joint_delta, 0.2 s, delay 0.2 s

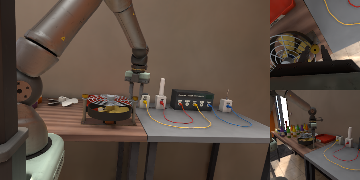R joints 62 30 21 99 -13 54 -9, 405 -374 933, 0 0 -100, -45 -89 0, 35. Torso joints 475. Base. Camera -460 -207 1130, 97 -18 -18, -17 -98 9

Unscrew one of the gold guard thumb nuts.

R418487391502566490953500 B500500500
